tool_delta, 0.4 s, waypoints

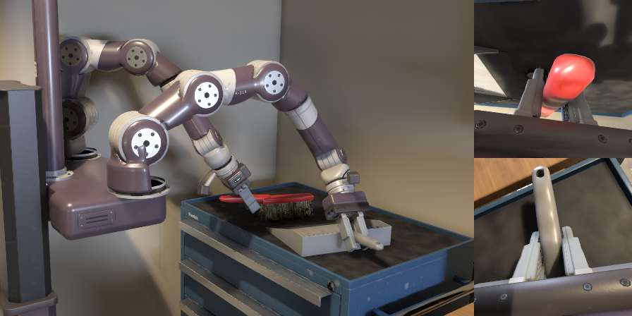R 288 444 1177, 22 78 -59, -93 -1 -36, 26. L 49 431 1428, 54 82 22, -37 -1 93, 26. Camera 1435, 0 21 98, 100 -2 0

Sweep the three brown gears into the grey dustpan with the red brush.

R500500500499500500474 L501499501501499500474
